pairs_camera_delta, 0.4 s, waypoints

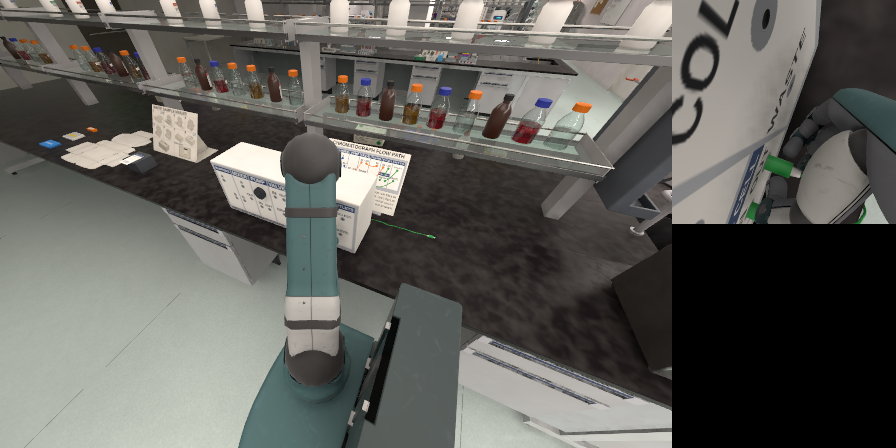R -53 42 944, -41 -16 90, 55 74 39, 12, tips 17 28 107, 17 66 108, 6 43 74. Base. Head -66 46. Camera 1595, 0 -70 -72

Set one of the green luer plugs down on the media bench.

position x=-3 y=+9 z=-45 rotation rx=+0.5 ry=-0.9 rz=-1.8 grip=+1 thumb thumb_x=+0 thumb_y=+0 thumb_z=+0 index index_x=+0 index_y=+0 index_z=+0 middle middle_x=+0 middle_y=+0 middle_z=+0 | base forward=+0 left=+0 turn_left=+0.0 | head pan=+0.2 tilt=+0.0
